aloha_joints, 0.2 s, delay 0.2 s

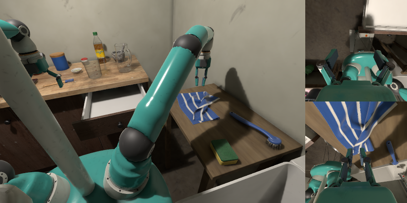R joints 44 28 56 -18 93 -15, 357 -597 1001, -18 10 -98, -47 -88 0, 20. L joints -25 15 94 -18 80 30, 423 125 1082, 0 0 -100, 0 -100 0, 96. Torso joints 499. Camera -231 -185 1367, 80 -19 -57, -27 -96 -6
[-0.437, 0.257, 1.649, -0.320, 1.398, 0.519, 1.00, 0.762, 0.488, 0.982, -0.310, 1.629, -0.266, 0.21, 0.499]

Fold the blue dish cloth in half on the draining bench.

[-0.436, 0.256, 1.649, -0.320, 1.398, 0.518, 1.00, 0.839, 0.532, 0.940, -0.274, 1.507, -0.129, 0.21, 0.499]
